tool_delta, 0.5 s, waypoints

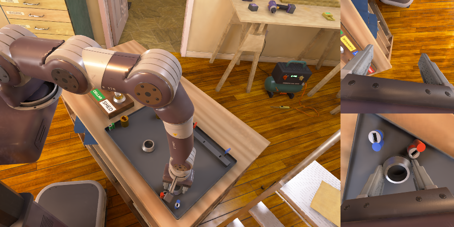R 73 736 284, 0 100 0, -98 0 19, 57. L -600 455 639, 0 100 0, -99 0 -11, 94. Base. Camera 1555, 6 76 65, 100 -7 0

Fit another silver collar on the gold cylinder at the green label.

R494506438500500500489 L500500500500500500500 B500500500
